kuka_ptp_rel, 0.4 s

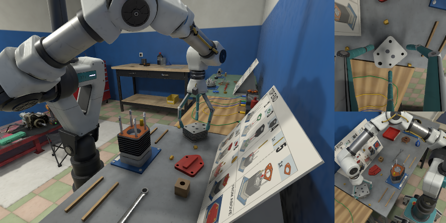R joints 130 -12 -123 78 -45 65 91, 454 230 64, 0 0 -100, -93 37 0, 110, tips 0 -61 199, 53 30 200, -53 31 200. Torso joints 261. Camera 611 -451 392, -37 86 -36, 92 39 -2

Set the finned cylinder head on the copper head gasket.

PTP_REL {A1 -3.66, A2 -0.29, A3 0.07, A4 -0.07, A5 -3.92, A6 -1.29, A7 2.01}
GRIP(110.1)
SET_torso({t1 -1.0})
